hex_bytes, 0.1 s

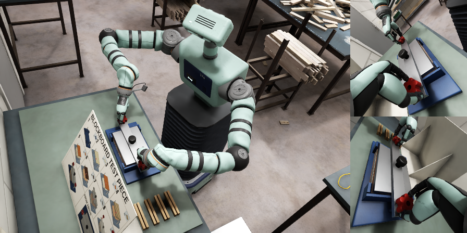R -106 912 780, 0 100 0, -22 0 -98, 13, tips 8 22 104, 14 58 105, 5 37 54. L 3 911 561, 0 100 0, 65 0 -76, 17, tips 19 -18 104, 12 -59 105, 5 -36 54. Base. Camera 1830, 10 74 67, 99 -14 0

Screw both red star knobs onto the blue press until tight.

7FD8088088027FF9E9FFF80580F7F58057F77F08008008007FA8028047FE7FA9A7FB47F27F57FD8047F28068007F37F3800800800
